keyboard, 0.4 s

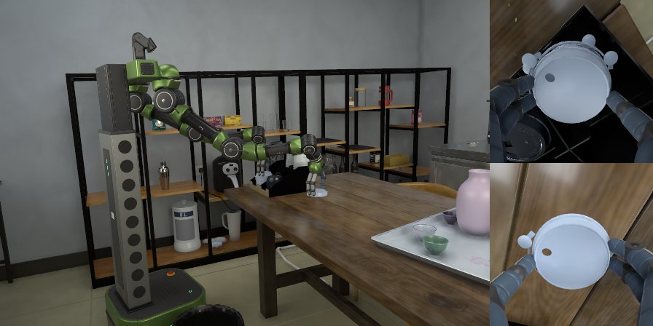R 320 432 1672, 0 100 0, -66 0 -76, 78, tips 0 -48 146, 12 47 147, -12 47 147. L 93 413 2074, 0 100 0, 41 0 91, 77, tips 0 47 146, 12 -47 147, -12 -45 147. Base. Camera 1276, -1 17 99, 100 5 0

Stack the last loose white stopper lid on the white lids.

R> a35 r24 w62 q4 x15 L> a1 r6 z8 thumb 0 11 0 index 0 -10 0 middle 0 -9 0
